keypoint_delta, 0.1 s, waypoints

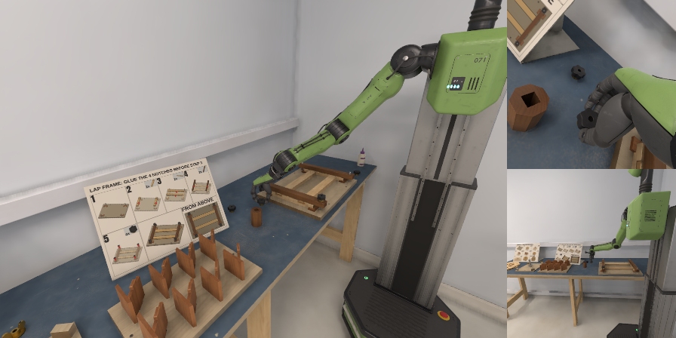R 22 500 878, 0 100 0, -86 0 51, 30, tips 15 25 124, 24 70 125, 6 70 126, -10 43 56. Base. Camera 567, -1 37 93, 100 3 0

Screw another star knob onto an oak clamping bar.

R511488499486499507511499493t501518495i499492498m500491497r500500500 B500500500
